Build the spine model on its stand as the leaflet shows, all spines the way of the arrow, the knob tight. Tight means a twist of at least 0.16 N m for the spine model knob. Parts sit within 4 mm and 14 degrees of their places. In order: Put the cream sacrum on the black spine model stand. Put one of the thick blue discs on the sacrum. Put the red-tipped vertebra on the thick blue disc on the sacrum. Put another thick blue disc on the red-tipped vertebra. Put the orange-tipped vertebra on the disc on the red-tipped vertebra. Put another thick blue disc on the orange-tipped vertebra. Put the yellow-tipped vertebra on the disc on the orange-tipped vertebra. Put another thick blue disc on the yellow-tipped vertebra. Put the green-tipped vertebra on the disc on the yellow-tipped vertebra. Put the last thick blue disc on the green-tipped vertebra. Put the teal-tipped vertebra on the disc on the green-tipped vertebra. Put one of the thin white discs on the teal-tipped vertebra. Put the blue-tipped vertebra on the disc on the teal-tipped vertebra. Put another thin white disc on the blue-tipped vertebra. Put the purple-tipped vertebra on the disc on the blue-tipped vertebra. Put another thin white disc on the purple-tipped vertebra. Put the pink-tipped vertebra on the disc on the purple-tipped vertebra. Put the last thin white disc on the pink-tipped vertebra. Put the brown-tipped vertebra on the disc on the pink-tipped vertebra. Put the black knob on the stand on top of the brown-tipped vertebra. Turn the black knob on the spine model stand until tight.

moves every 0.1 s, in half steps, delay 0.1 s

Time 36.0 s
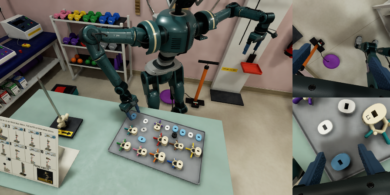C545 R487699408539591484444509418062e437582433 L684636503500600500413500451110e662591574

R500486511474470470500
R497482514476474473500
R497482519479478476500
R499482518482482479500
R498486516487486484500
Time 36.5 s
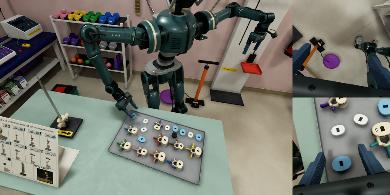C545 R487695412562575478465501406062e434582438 L683636503500600500413500451110e662591574

R498490510492492491500
R500496504496496495500
hold
hold
R500502500500500500496
R499514503500498500500
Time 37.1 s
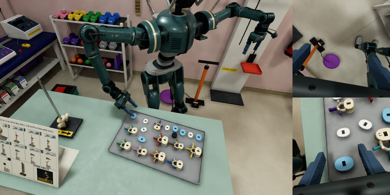C545 R486694413567571478469499405062e434583438 L683636503500600500413500451110e662591574

R498530505500494500500
R496540506500494500500
R498542505500494500500
R500538504
R501536502
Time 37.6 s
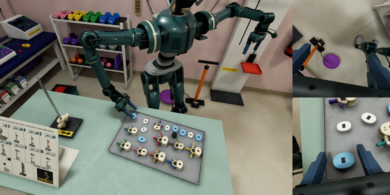C545 R486701414568571480473499404058e433590436 L683636503500600500413500451110e662591574

R498532501
R500528500
R500516500
hold
hold
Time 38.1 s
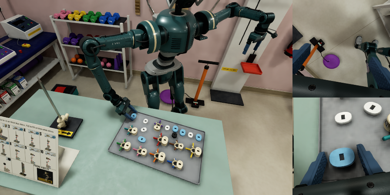C545 R486709414568571481474499404058e433597434 L683636503500600500413500451110e662591574

R500500500500500500495
hold
R500500500500500500495
hold
R500500500500500500495
